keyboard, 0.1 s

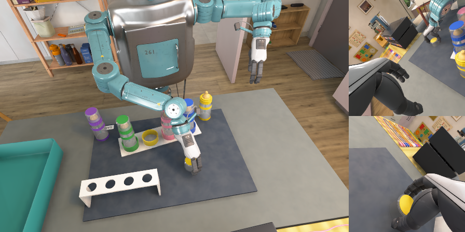R 31 696 426, 0 100 0, 35 0 -94, 63, tips 15 8 125, 21 86 125, 4 86 125. L 280 503 694, 0 100 0, 10 0 100, 66, tips 15 -6 124, 21 -87 125, 4 -87 125. Base. Camera 734, -3 72 69, 100 5 0

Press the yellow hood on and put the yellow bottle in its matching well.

R> x8 thumb 0 2 0 index 0 -2 0 middle 0 -2 0 L> x1
